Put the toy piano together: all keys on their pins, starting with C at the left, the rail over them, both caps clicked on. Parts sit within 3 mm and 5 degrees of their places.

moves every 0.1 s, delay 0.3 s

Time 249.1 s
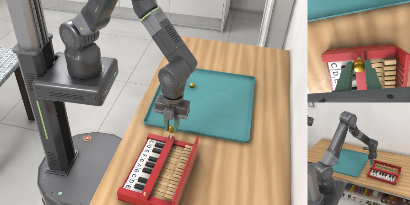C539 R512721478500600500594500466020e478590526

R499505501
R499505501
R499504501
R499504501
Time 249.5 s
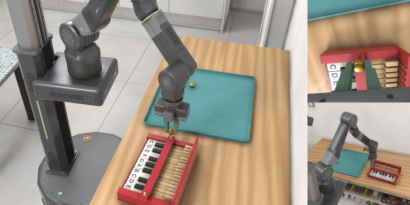C539 R512723478500600500594500466020e479592525

R499505501
R500505501
R500505501
R499503501
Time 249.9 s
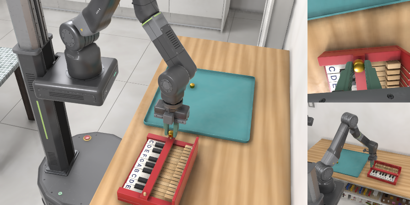C539 R512726478500600500594500466020e480593524

hold
R499499501
hold
R499499501500500500510
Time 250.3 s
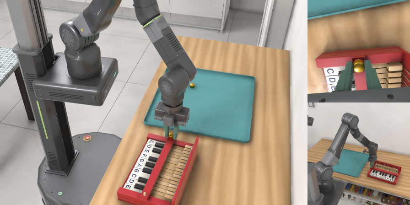C539 R512727478500600500594500466020e481594523

R499499501500500500508
hold
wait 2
R500495501
R500487501
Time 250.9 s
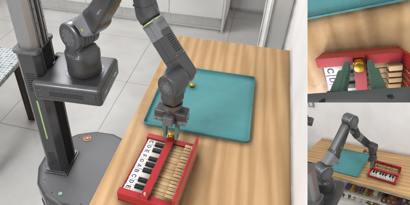C539 R512727478500600500594500466028e481594523

R499487501
R499493501
hold
hold
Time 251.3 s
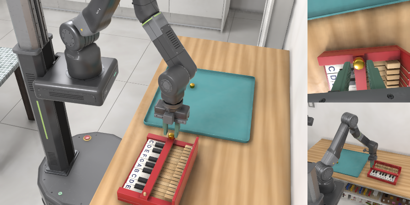C539 R512724478500600500594500466028e479592525

R499499501500500500472
hold
hold
hold
hold
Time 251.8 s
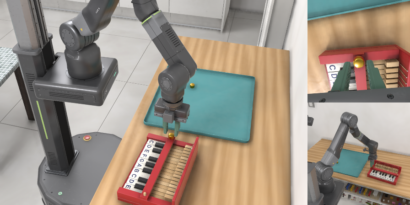C539 R512723478500600500594500466028e479592525

R500501501
R500503501
R499504501
R499505501
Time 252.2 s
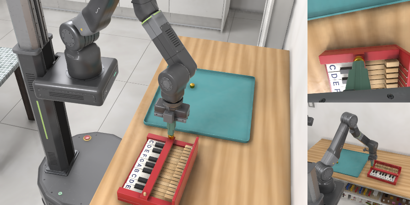C539 R512723478500600500594500466000e480592525

R499507502
R499509502
R499512502
R499514501
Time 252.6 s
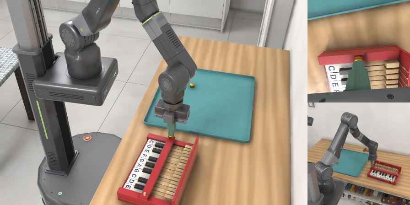C539 R512724478500600500594500466000e480592524

R498514502
hold
R498511502
R498507502
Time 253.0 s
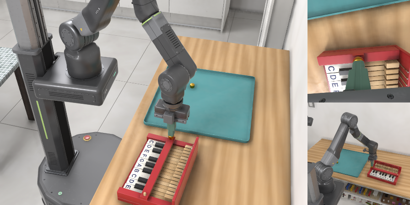C539 R512724478500600500594500466000e480593524

R498502502
R498497502
R498495502
R499495501
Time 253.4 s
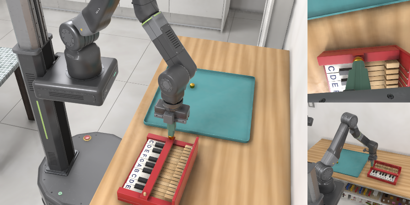C539 R512724478500600500594500466000e480592524

hold
hold
R500498502500500500530
R501491507
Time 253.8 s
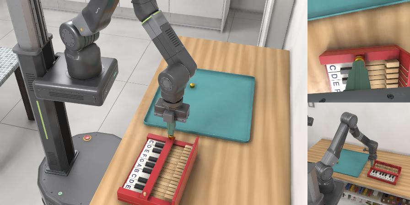C539 R512723478500600500594500466000e479592525

R503484514
R507484528500501499500
R511488540500502499500
R513493548500502500500
R513497551
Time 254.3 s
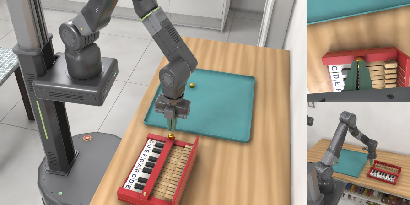C539 R513719482500600500594500465024e478588530

R514499552500501500500
R514500552500502500500
R514503551500502500500
R513507550501502500500
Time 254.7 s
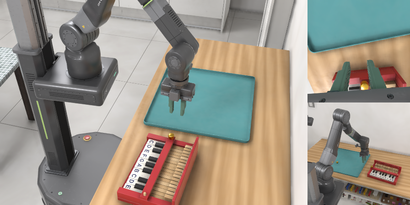C539 R519716503500600500593500463030e479584543

R513511550
R513514549500501500500
R513515549500502499500
R513515549501502499500
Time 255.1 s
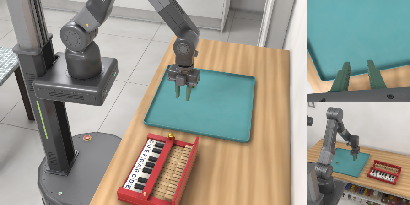C539 R526719526500600500592500460030e483584555

R513514549501502500500
R513513548
R512510546500501500500
R511507542500502499500
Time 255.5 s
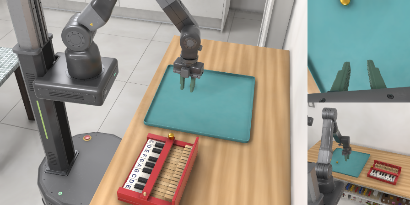C539 R532726547500600500591500458030e490588568

R509504533
R506502523
R503500512501500500500
hold
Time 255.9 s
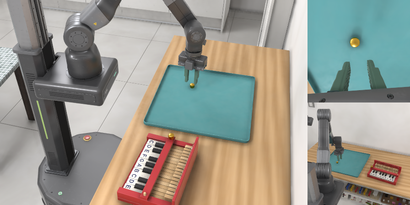C539 R538730567500600499590500456030e494591579

hold
hold
hold
hold
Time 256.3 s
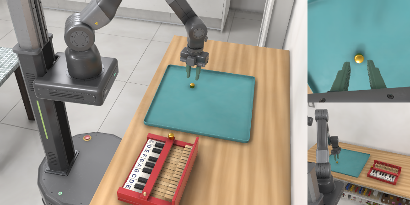C539 R539730572500600500590500455030e494591581

hold
R499500498
hold
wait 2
R499512499
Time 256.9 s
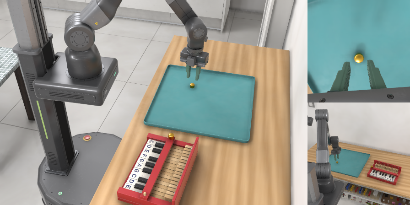C539 R539730571500600500590500455030e494591581

R499524499
R499524499
R499518500
R499509500
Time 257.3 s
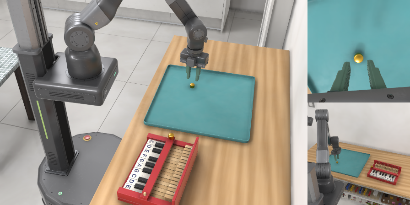C539 R539734571500600500590500455030e498595581

R499502500
hold
hold
R499499499500500500470
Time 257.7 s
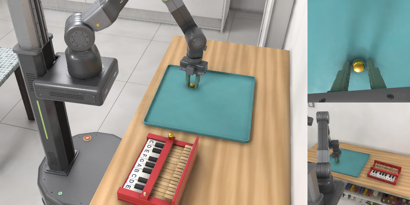C539 R539741571500600500590500455030e501598582

hold
hold
hold
R500498500
R499488500
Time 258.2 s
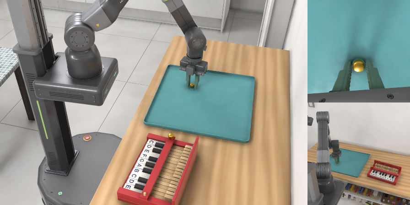C539 R539741571500600500590500455021e501598581

R499475500
R498462497
R497455492
R492458478500499500500
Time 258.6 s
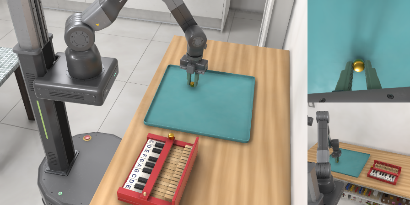C539 R539736571500600500590500455020e497595581

R487467463
R485480453
R483490449500499500500
R483496448
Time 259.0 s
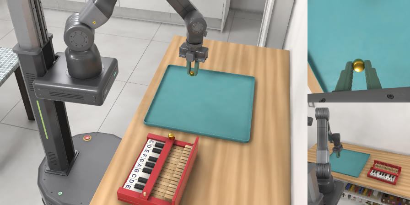C539 R536718561500600500590500456020e484583574

R483498448499499500500
R483500447
R482500447499499500500
R482500448500498500500
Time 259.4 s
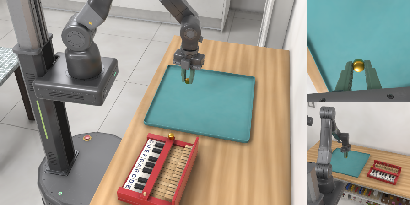C539 R529715539500600501590500457020e481581562

R483499448
R483499448499499500500
R482499448
R483499448499499500500
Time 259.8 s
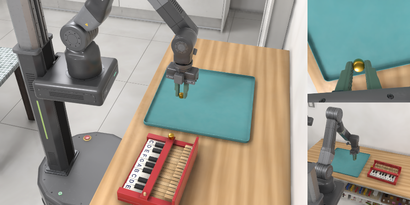C539 R521716515500600501591500459020e478582548

R483500448
R483500448499499500500
R483499449
R483499449500499500500
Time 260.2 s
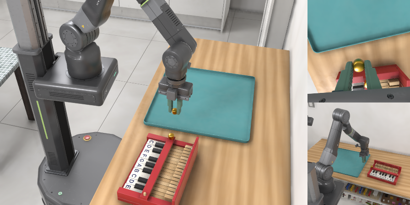C539 R514716492500600501592500461020e476585535

R482499448
R482500448499499501500
R483500449499498501500
R483501450
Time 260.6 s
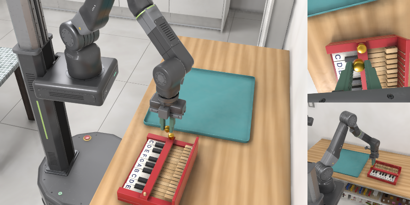C539 R506716468501600501592500462020e473589522

R483502449
R483503449499499499500
R483504450
R484503452499499500500
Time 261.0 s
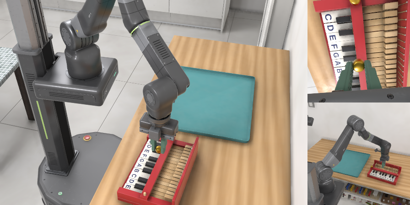C539 R499717445500600501593501463020e470597508

R485502456
R488501465500499500500
R492500476
R496499489
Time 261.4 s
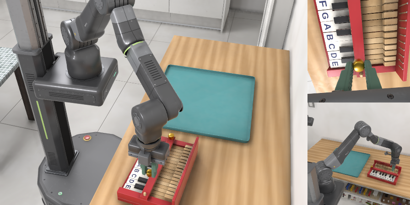C539 R492718423500600500594500465020e467607496

hold
hold
R499499501
hold
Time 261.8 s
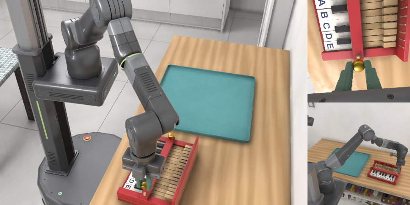C539 R490719416500600501594500466020e466611492

hold
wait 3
R500498503
hold
hold
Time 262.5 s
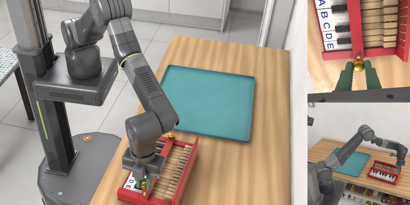C539 R490719416500600501594500466020e466611492

hold
R499500501
R499502501
R499503501
R499504501
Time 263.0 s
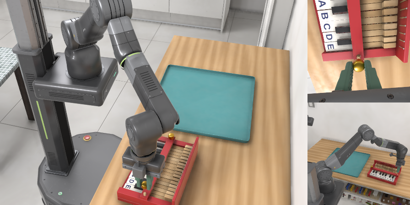C539 R490719417500600501594500466020e467611492

R499504501
R499505501
R500505501
R500504500
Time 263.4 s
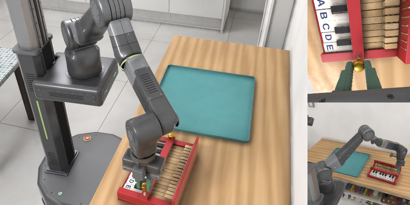C539 R490721417500600501594500466020e467612491

R499503500
R499504501
R499505501
R499505501
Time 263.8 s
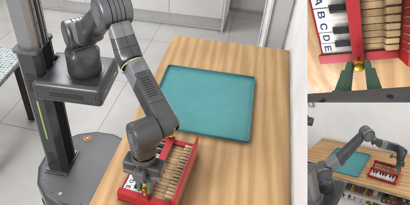C539 R490723417500600501594500466020e467613491

R499504501
R499504501
R500504501
hold
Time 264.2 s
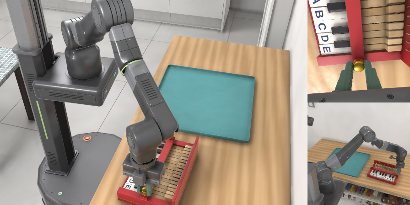C539 R490726417500600501594500466020e468615490

hold
R499499501499500500510
R499499501500500500508
R499499501500500500500
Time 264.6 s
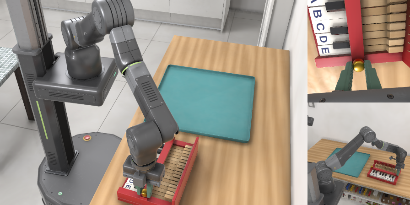C539 R490727417500600501594500466020e468615489

hold
hold
R500499501
hold
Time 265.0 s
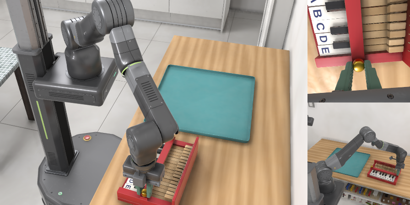C539 R490727417500600500594500466028e468615489

R500494501
R499487501
R499486501
hold
hold
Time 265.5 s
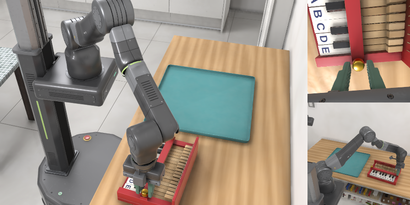C539 R490725416500600500594500466028e468614490

R499499501500500500472
hold
hold
hold
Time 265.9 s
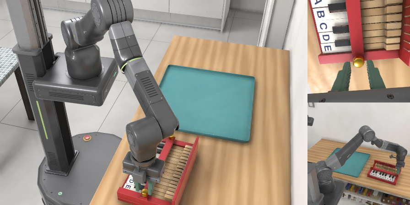C539 R490723417500600500594500466028e467613491

hold
hold
hold
R500501501
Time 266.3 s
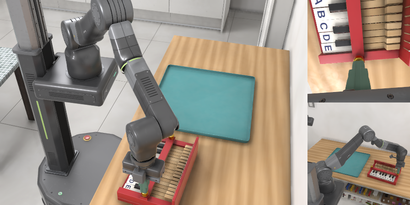C539 R490723417500600500594500466000e467613491

R500503501
R500504501
R499505501
R499507502
R499509502
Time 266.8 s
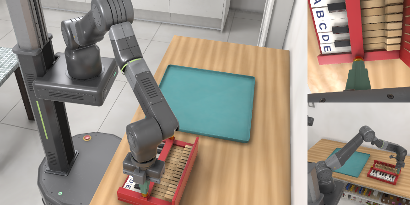C539 R490724416500600500594500466000e467614490

R499512502
R499514502
R499515502
hold
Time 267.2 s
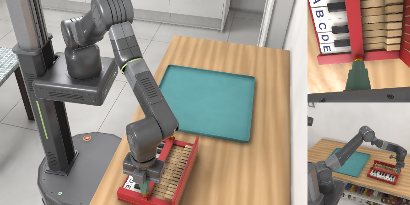C539 R490724416500600500594500466000e468614490

R499511501
R499507501
R499502501
R499497501
R499495501
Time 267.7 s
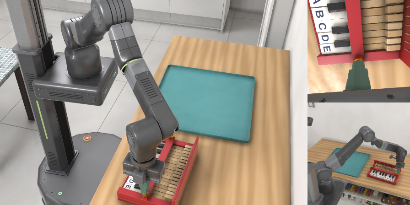C539 R490724417500600500594500466000e468614490

R499495502
hold
hold
R500497501500500500540
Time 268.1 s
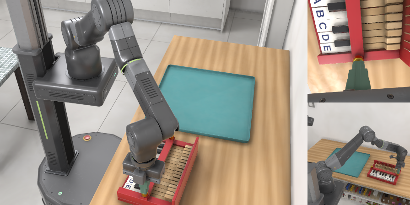C539 R490724416500600500594500466000e467613491

R500487501500500500540
R499474501500500500540
R499461501500500500540
R499453501500500500528
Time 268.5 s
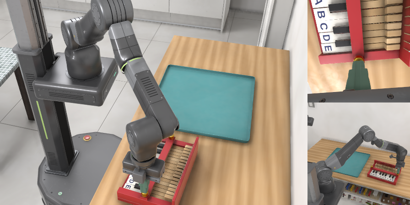C539 R490722417500600500594500466000e467612491

R499451501
R499454501
R499464501
R500475501
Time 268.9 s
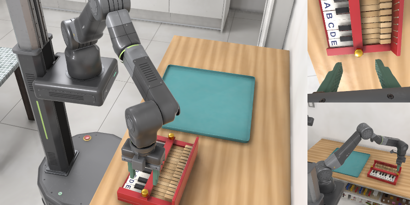C539 R490705417500600500594500466060e464604497

R500487501
hold
hold
hold
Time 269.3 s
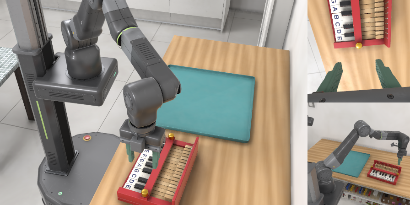C539 R490691417500600500594500466060e462600499

hold
hold
hold
hold
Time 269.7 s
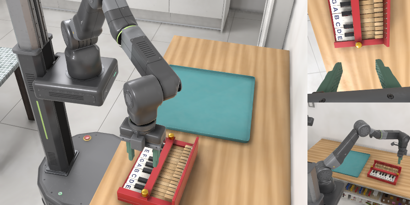C539 R490691417500600500594501466060e463600499

hold
hold
hold
hold
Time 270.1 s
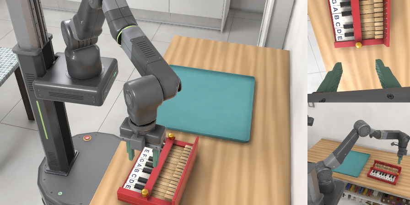C539 R490691417500600500594501466060e463600499

done
